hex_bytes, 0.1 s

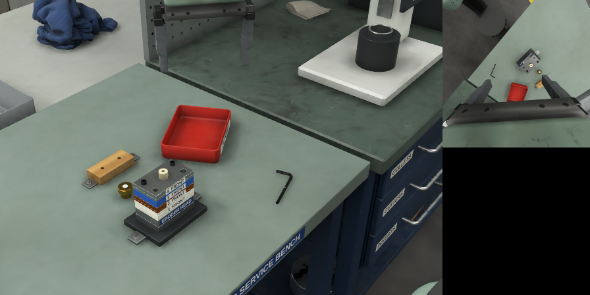R -24 413 814, 0 100 0, -99 0 -17, 110. Camera 741, 0 58 82, 100 0 0

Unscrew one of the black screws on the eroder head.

7D38488A3804803A80000
